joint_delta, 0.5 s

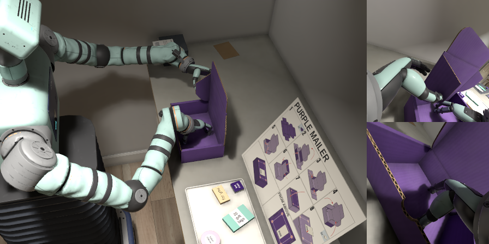R joints 49 12 -47 84 41 -85 66, 525 34 863, 3 1 -100, 94 33 3, 81, tips 13 -8 102, 18 88 105, 3 90 105. L joints 35 37 -18 79 115 -46 32, 590 149 992, -1 -96 -26, -100 1 0, 59, tips 13 -1 104, 18 -73 106, 4 -73 105. Torso joints 284. Base. Camera 305 -824 1956, 13 65 -75, 98 -20 0

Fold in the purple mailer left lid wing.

R500498497485503509493500t500502500i500501500m501498501 L505498497496497502503496t501496501i500502500m500502500 B500500500
